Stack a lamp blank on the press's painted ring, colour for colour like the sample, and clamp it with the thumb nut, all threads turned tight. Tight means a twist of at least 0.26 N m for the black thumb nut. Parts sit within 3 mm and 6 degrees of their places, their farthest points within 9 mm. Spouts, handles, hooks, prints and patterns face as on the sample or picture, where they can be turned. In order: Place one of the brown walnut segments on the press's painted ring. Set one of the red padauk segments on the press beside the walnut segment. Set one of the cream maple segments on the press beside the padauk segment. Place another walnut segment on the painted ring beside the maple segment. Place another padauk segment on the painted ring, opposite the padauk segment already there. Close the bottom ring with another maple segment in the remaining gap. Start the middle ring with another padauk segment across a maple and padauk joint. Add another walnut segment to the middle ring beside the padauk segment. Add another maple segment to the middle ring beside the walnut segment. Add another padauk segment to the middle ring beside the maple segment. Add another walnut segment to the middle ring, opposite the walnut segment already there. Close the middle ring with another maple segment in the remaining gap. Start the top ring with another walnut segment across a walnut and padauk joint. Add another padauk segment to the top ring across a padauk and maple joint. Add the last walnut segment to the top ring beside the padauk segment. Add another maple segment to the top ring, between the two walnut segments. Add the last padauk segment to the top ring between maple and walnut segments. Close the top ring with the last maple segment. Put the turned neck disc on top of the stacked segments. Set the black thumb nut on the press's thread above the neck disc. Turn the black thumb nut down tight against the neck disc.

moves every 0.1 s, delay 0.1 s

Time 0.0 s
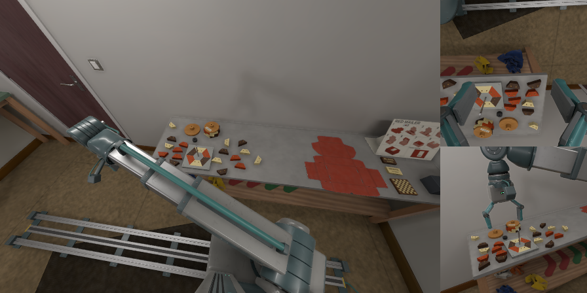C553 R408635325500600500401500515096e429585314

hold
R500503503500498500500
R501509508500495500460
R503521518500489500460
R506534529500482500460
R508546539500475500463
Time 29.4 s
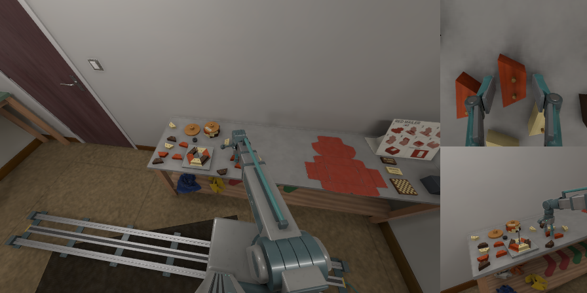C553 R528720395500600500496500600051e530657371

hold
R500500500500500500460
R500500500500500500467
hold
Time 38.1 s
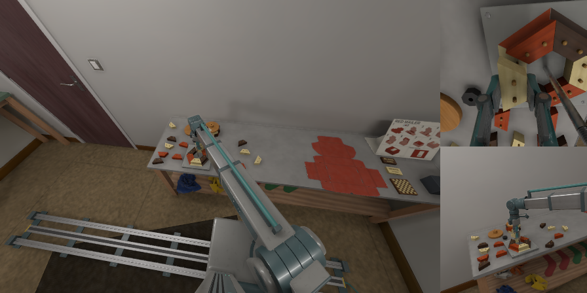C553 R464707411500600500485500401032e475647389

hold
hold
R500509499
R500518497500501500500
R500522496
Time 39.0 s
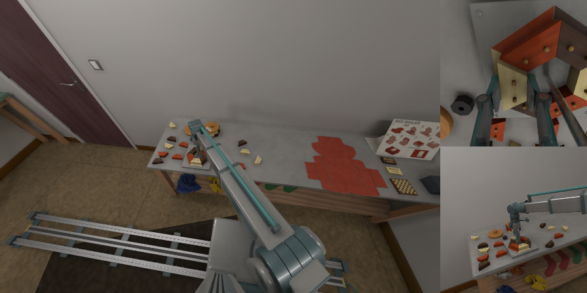C553 R464715410500600500485500401032e475653388

R500505500500500500510
R500503500
hold
hold
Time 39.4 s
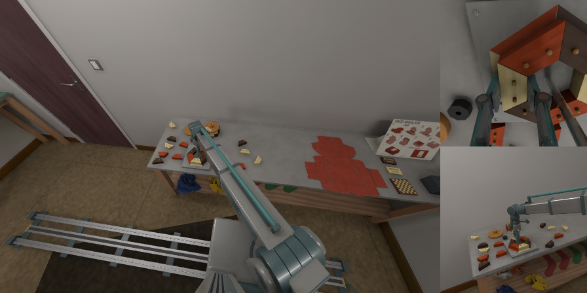C553 R464716410500600500485500401034e475655388

hold
hold
R500498500
R500489500
R499479501
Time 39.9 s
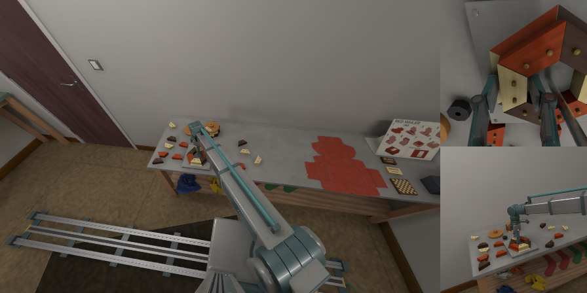C553 R464716410500600500485500401042e475654388

R494470507500501500500
R486468516500503500509
R470475529500506500500
R453488538500508500500
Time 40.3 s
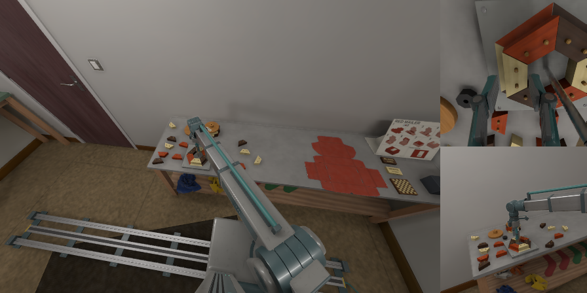C553 R461707413500600500483500401042e472646392

R437501538500510500500
R430511530500511500500
R438516517500509500500
R453517507500507500500
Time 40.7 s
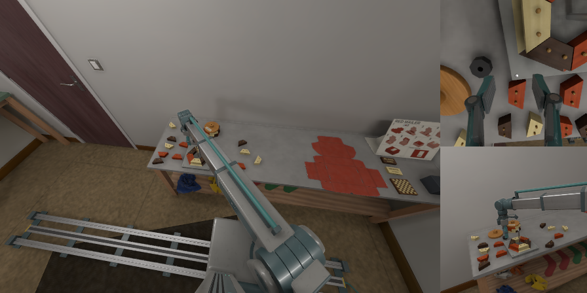C553 R442707424500600500473500404051e452648404

R472513502
hold
hold
hold
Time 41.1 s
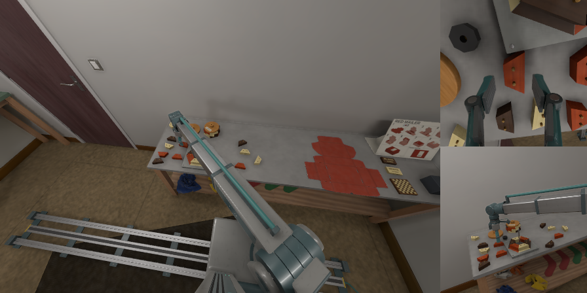C553 R433711425501600500468500405051e446651405

hold
R500508500
R500516500
R500523500
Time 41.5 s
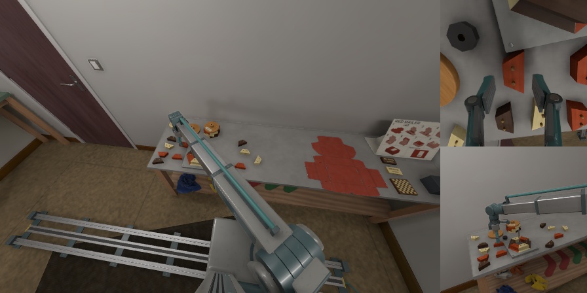C553 R433713425500600500468500405051e446652405

R500524500
R500520500
R500514500500500500460
R500508500500500500460
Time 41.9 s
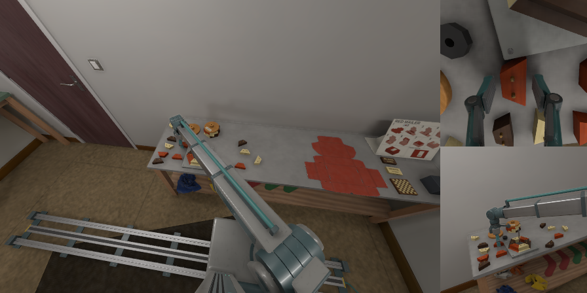C553 R433720425500600500468500405051e446658405

R500504500500500500460
hold
R500500500500500500460
R500500500500500500467
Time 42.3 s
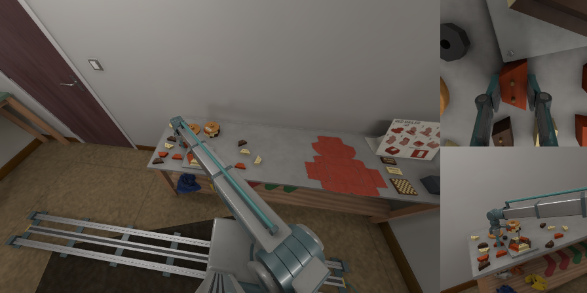C553 R433721425500600500468500405032e446659405

hold
hold
R500499499
R500494500
R500486499
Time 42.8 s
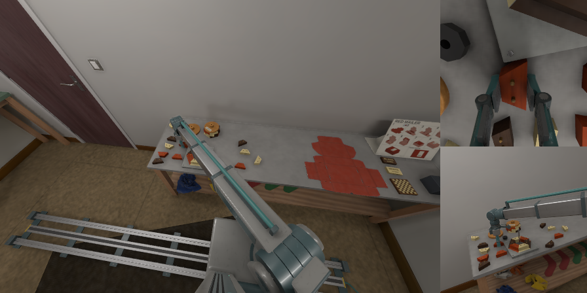C553 R433721425500600500468500405032e446659405

R501472492500502500500
R502461482500504500500
R507455464500508500500
R513456448500512500500
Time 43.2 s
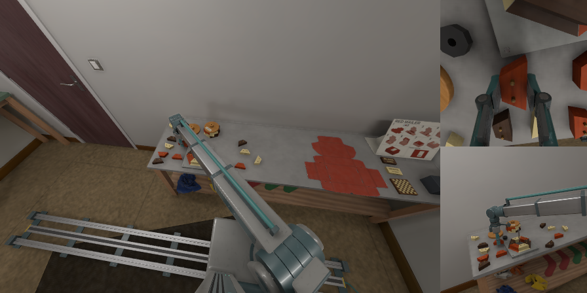C553 R433712422500600500466500406032e447649400

R523467435500515500500
R532479430500517500500
R541490434500517500500
R544496442499517500500
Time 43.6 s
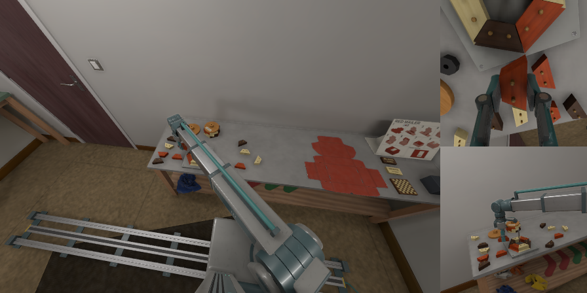C553 R440702402500600501451501413032e456642379

R539499457499513500500
R530500471499510500500
R518500485
hold
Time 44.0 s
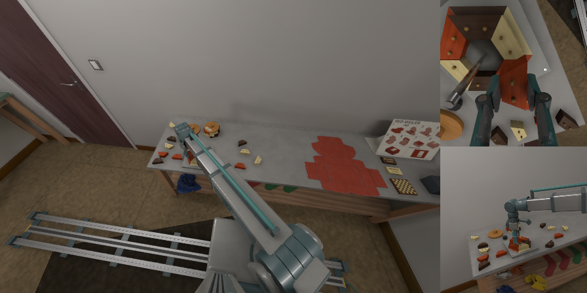C553 R452701388500600500439500421032e467641367

hold
hold
hold
R501510501
R501519502
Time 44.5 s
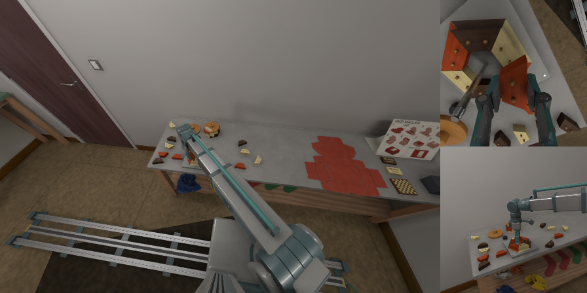C553 R454701387500600500438500422032e467641367

R502523503
R502520503
R501517502
R501517501
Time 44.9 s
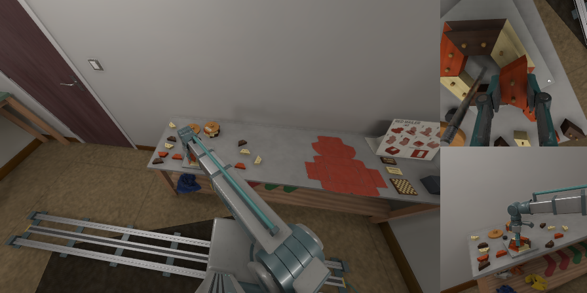C553 R454708388500600500438500422032e468647368

R500516500
R500514500
R500513500
hold
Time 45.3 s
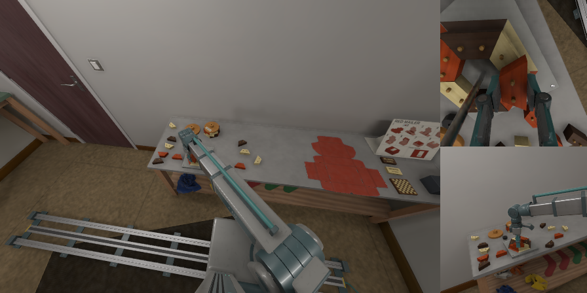C553 R454710389500600500438500422032e467649369

hold
R500509500
R500505500
R500503500
R500502500500500500510
hold
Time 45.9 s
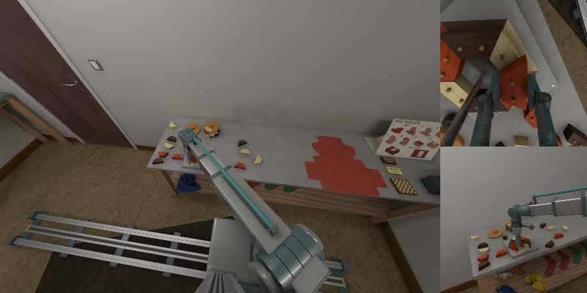C553 R454710388500600500438500422032e468649368

hold
hold
hold
hold
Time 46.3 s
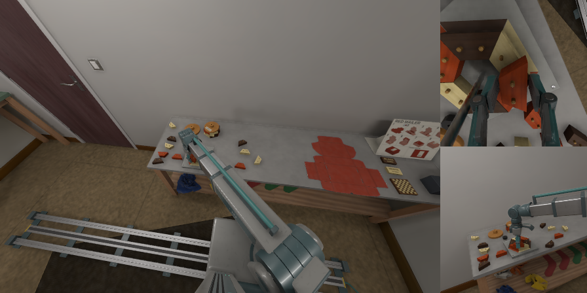C553 R454710388500600500438500422042e468649368

R500498500
R500489500
R500476500
R498459501
R495449503500499500509
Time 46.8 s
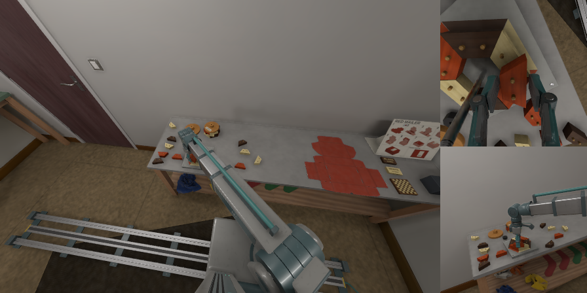C553 R454706388500600500438500422042e468644368

R486455509500497500500
R474470517500495500500
R460486528500492500500
R449496538500490500500
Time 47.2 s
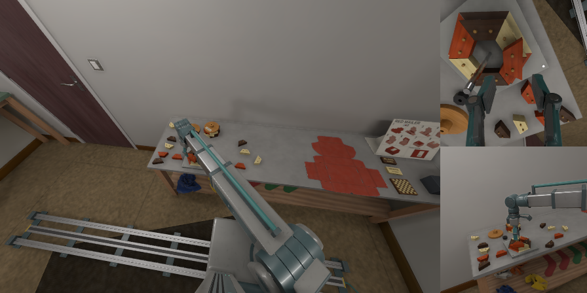C553 R449693392500600500441500419051e462634372

R445503545500489500500
R444509550500488500500
R446517553500488500500
R448524555500488500500
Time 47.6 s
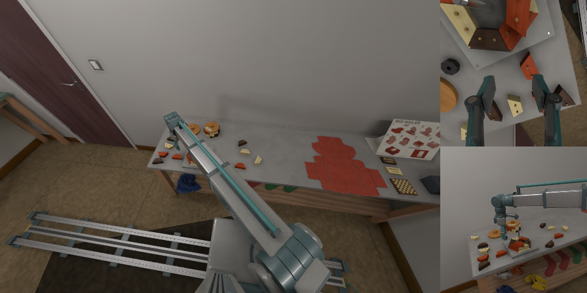C553 R432694406500600500451500413051e445636388

R451530557500488500500
R454532559500488501500
R459532559500488501500
R464530556500489501500
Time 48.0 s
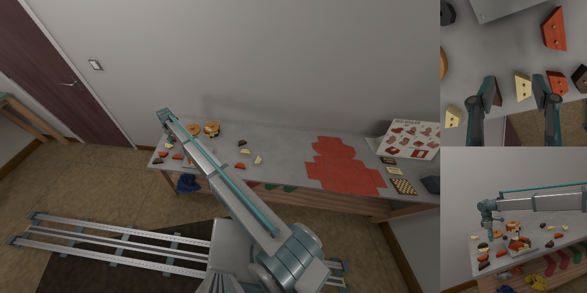C553 R416703425500600500463500407051e430645407

R473524546501491500500
R482517533501494500500
R491509518
R496504508
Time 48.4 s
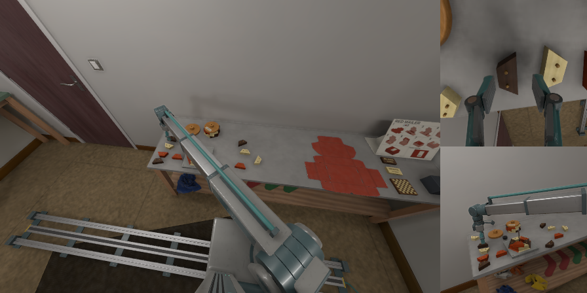C553 R408711439500600500473500404051e422651420

hold
hold
hold
R500508500
R500516500
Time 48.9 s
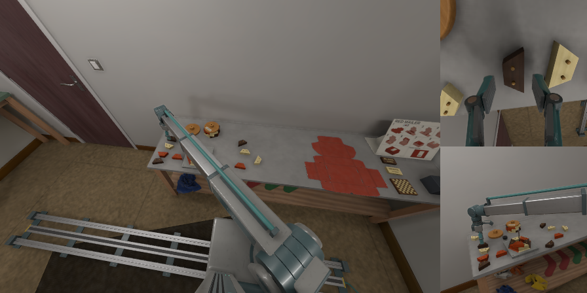C553 R407711440500600500473500404051e422651420

R500523500
R499524501
R499520501
R500515500500500500460
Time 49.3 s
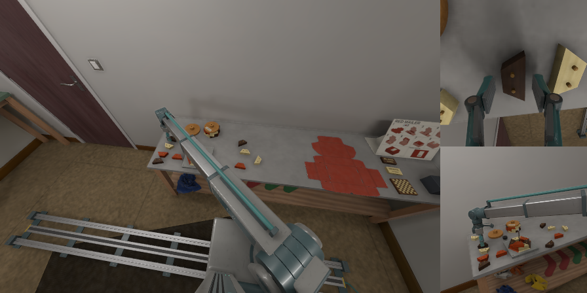C553 R407718440500600500473500404051e422658420

R500509500500500500460
R500503500500500500460
R500501500500500500460
R500500500500500500465
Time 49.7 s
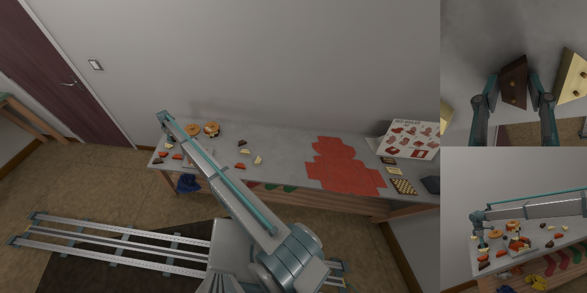C553 R407721440500600500473500404033e422660420

hold
R500499500
R501494499
R503487497500503500500
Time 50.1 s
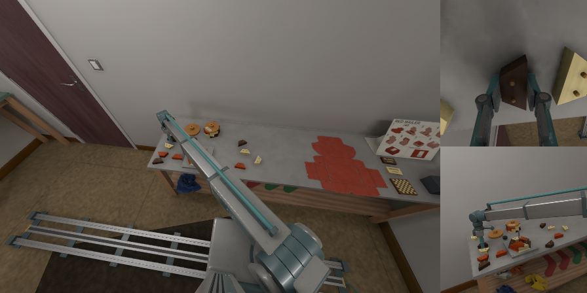C553 R407721440500600500473500404032e422659420

R511478490500510500500
R520471481500520500500
R533472468500532500500
R543475458500543500500
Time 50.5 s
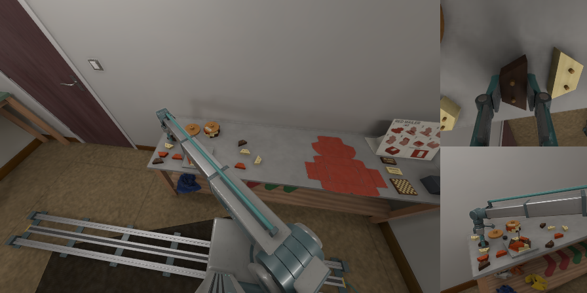C553 R411714437500600500461500408032e427652415

R551481451500550500500
R554485448500554500500
R556487447499555500500
R555488447499555500500
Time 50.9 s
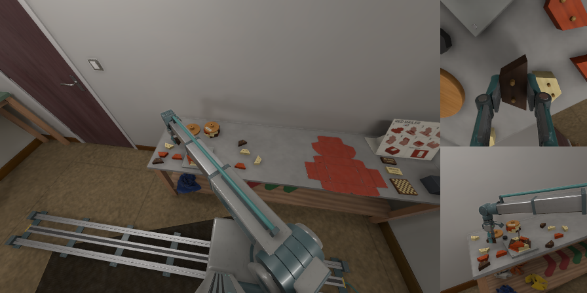C553 R427708421500600501419500442032e443647398

R552486449499553500500
R548486453500549500500
R538487463500539500500
R527489474500527500500
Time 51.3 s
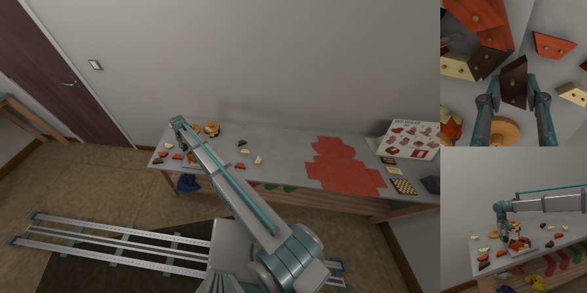C553 R443703405500600500400500496032e459643383

R515493486500515500500
hold
hold
hold
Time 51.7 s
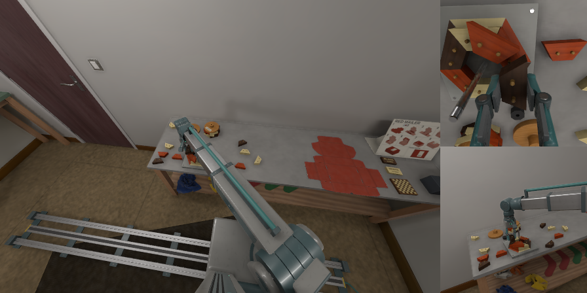C553 R448701400500600500401500514032e462641379

hold
R501510500
R503519500500501500500
R504523499
R503520499
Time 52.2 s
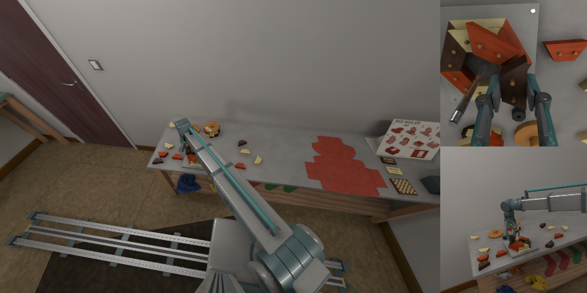C553 R449704400500600500401500515032e463645379

R502517499
R501516500
R500516500
R500515500
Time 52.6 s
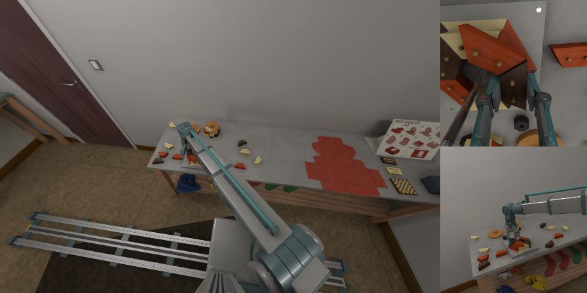C553 R450710400500600500401500515032e463649379

hold
R500513500
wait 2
R500508500
R500504500
R500503500
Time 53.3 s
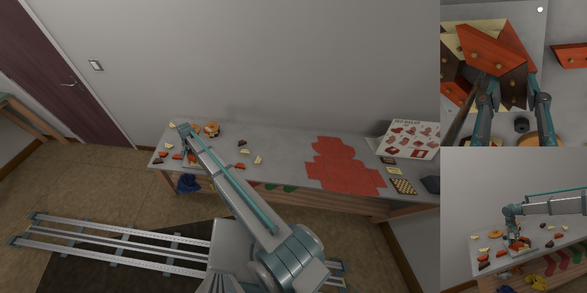C553 R449710400500600500401500515032e463649380

R500501500500500500510
hold
hold
hold
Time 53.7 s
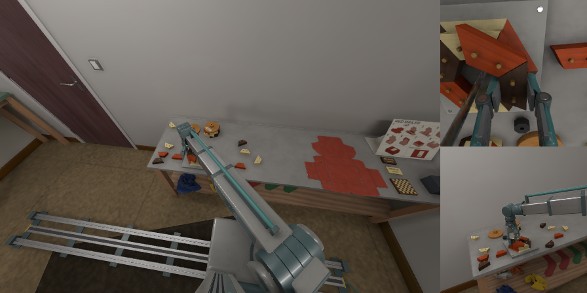C553 R450710400500600500401500515039e463649379

R500498500
R500489500
R500476500
R500455500
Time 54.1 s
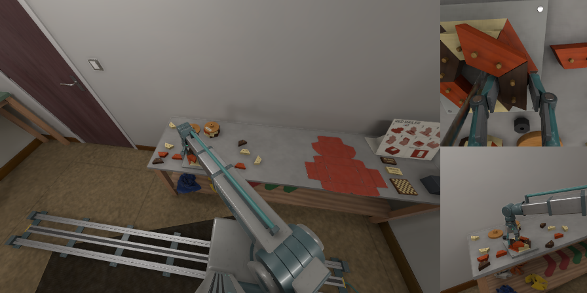C553 R450709400500600500401500515042e463647379

R501438499
R507428499
R516430498499501500509
R533446497499503500500
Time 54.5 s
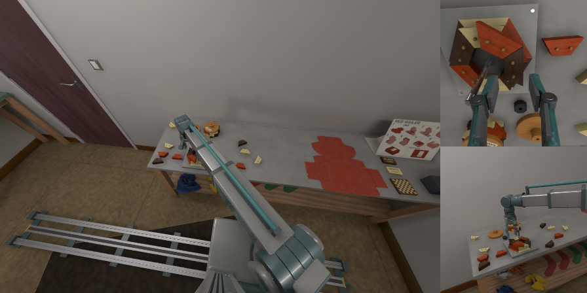C553 R451690400500600501401500515042e465629378

R550466496499505500500
R565483494500506499500
R573494493500507499500
R577499493500507499500
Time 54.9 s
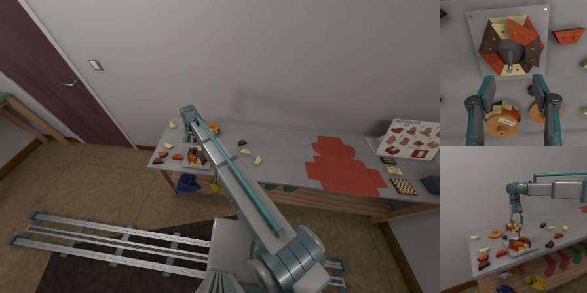C553 R466678398500600500402500520051e481622376

R579502493500508500500
R579508493500508500500
R579514492500507500500
R579523492500507499500
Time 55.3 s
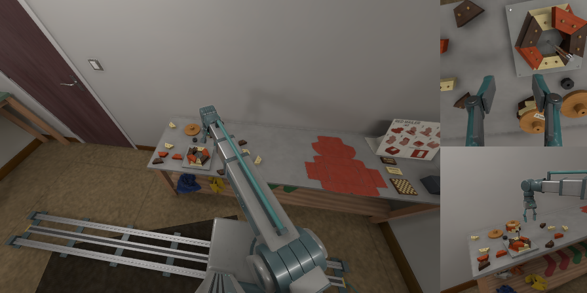C553 R492679396499600500404499528051e503623372

R579529493500507499500
R579533493500508499500
R578534493500508499500
R578535492500507499500
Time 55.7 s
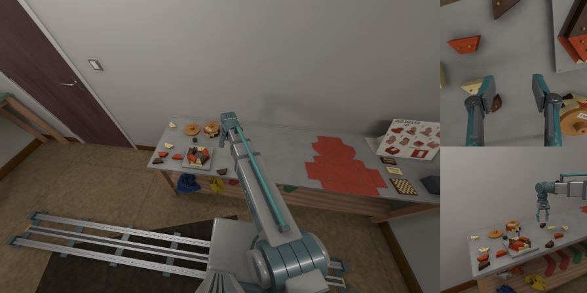C553 R517689393500600500407500536051e525631368

R579536493500507499500
R579535493500507500500
R578535493500507500500
R575533493501507499500
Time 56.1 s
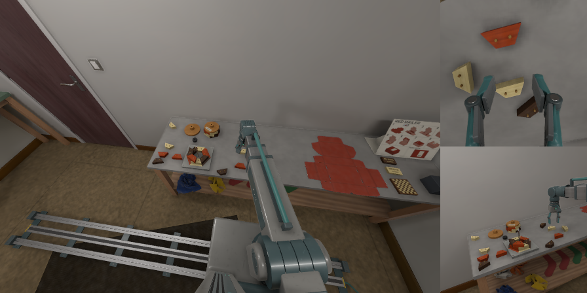C553 R543700391499600500410500544051e546641366

R568531493501507499500
R554524495
R538517496500504499500
R521509498
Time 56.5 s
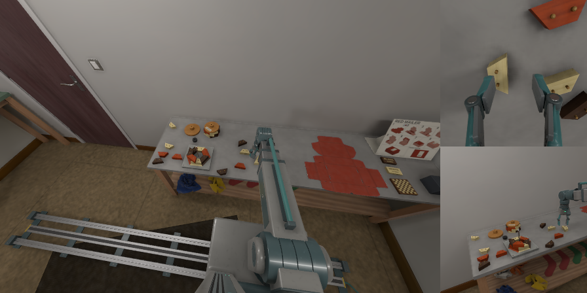C553 R564710388499600500413499550051e562648364

hold
R503502500
hold
hold
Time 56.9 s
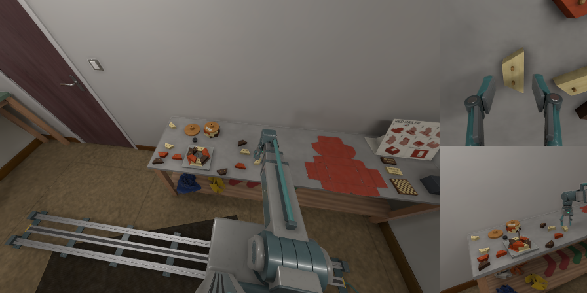C553 R567711388500600500414500551051e563649364

hold
R500508500
R500515501
R500522501
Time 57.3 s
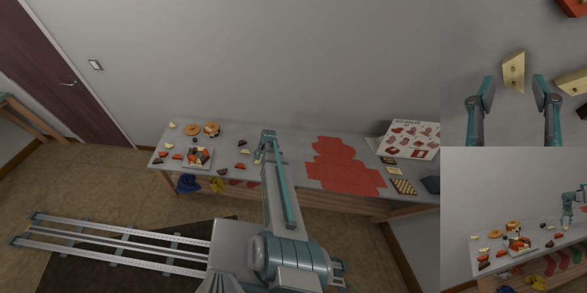C553 R567713388500600500414500551051e563650364

R500523501
R500520500
R500515500500500500460
R500508500500500500460
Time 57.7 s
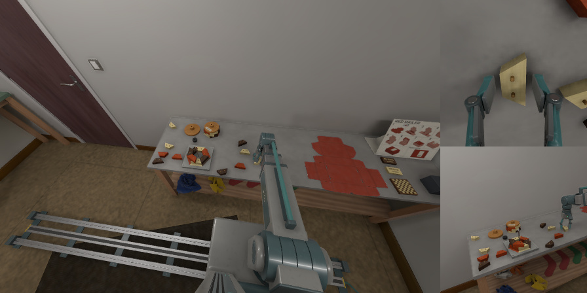C553 R567720388500600500414500551051e563656364

R500504500500500500460
R500501500500500500460
R500500500500500500460
R500500500
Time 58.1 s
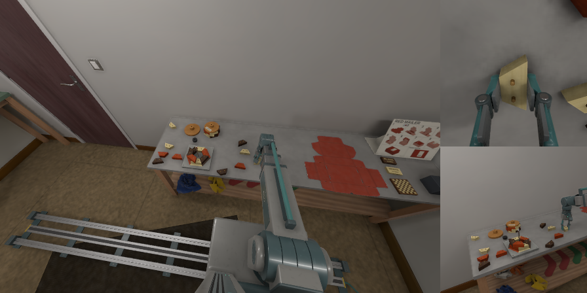C553 R567721388500600500414500551032e563657364

hold
hold
R500499500
R499495500
R496488502500501500500
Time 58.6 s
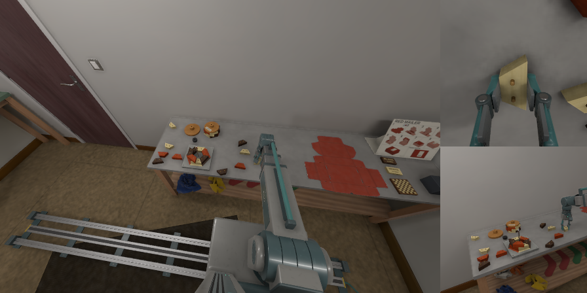C553 R567721388500600500414500551032e563657364

R487476508500503500500
R474466516500505500500
R456459525500508500500
R442459532500510500500
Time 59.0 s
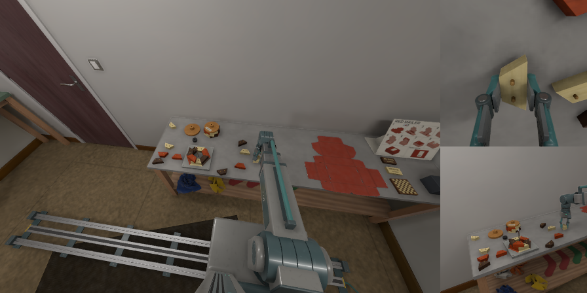C553 R562713391500600500416500554032e558649368

R431465534500512501500
R426474533500513501500
R424485530500513501500
R423493527500514500500
